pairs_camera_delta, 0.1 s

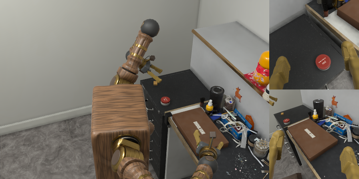R 317 215 1322, 23 -32 92, 90 44 -7, 100. L 149 -84 1859, 80 54 27, -11 57 -81, 93. Camera 1286, -2 -79 -62

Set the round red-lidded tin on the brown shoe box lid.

R: position x=+0 y=+0 z=+0 rotation rx=-0.1 ry=+0.0 rz=+0.0 | L: position x=+6 y=+27 z=+10 rotation rx=-0.7 ry=-11.8 rz=+1.2 grip=-4
